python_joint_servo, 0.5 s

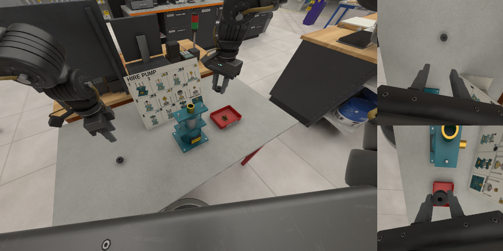R joints 129 18 -122 96 -68 34 -145, 540 -178 290, 0 -1 -100, 77 64 0, 30. L joints 124 37 -117 131 -69 17 109, 416 247 215, 0 0 -100, 95 30 0, 44. Torso joints 718. Base. Head -6 53. Camera 124 -8 606, 60 -7 -79, -11 -99 0
right.servo_j([2.245, 0.313, -2.137, 1.681, -1.179, 0.595, -2.536])
right.gripper.move(0.030)
left.servo_j([2.164, 0.641, -2.039, 2.285, -1.196, 0.294, 1.896])
left.gripper.move(0.044)
torso.move(0.718)
base.move(0.000, 0.000, 0.000)
head.move(-0.111, 0.918)

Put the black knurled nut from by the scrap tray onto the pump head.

right.servo_j([2.157, 0.209, -2.065, 1.716, -1.132, 0.516, -2.601])
right.gripper.move(0.019)
left.servo_j([1.928, 0.754, -2.178, 2.286, -1.136, -0.029, 1.723])
